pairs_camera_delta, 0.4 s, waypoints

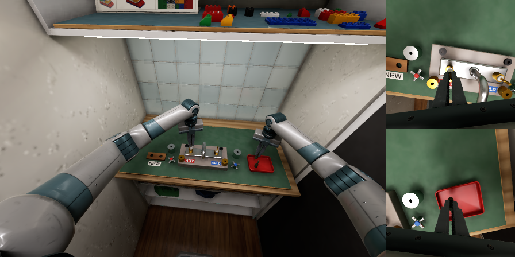R 386 149 878, 0 71 70, 88 34 -34, 6. L -12 88 876, 1 71 70, 98 -14 14, 6. Base. Camera 820, 0 -71 -70

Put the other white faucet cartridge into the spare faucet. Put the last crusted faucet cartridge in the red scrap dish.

R: position x=-2 y=-1 z=+0 grip=-6 | L: position x=-2 y=+0 z=+0 grip=-6 | base forward=+0 left=+1 turn_left=+0.0
